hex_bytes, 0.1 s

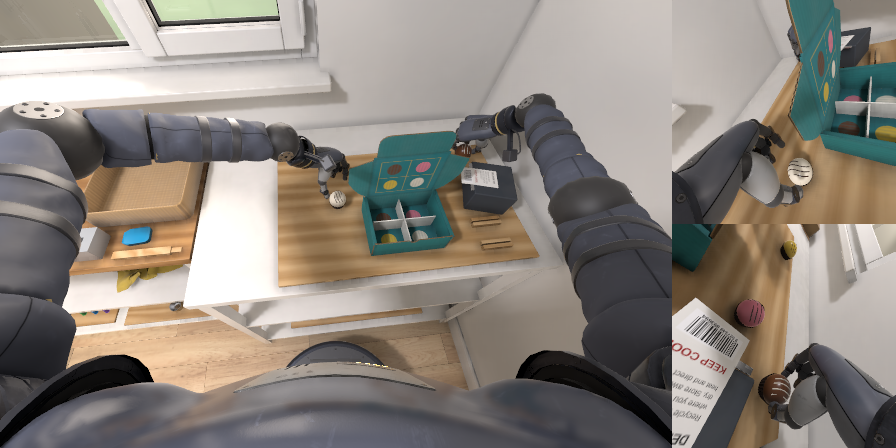R 392 569 608, 24 92 32, -92 10 39, 24, tips 15 18 124, 15 72 126, 6 43 69, -10 41 61, -21 41 55. L 0 543 446, 16 98 -12, -62 0 -78, 41, tips 15 -8 125, 15 -85 125, 6 -44 74, -10 -41 66, -21 -39 59. Base. Camera 640, 0 86 51, 100 0 0

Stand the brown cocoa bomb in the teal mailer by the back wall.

7F77B97027D97FB764E6380080080080080080080080080080080080080080080080080080080080080091D800800800800800800800800800800800800800800800800800800
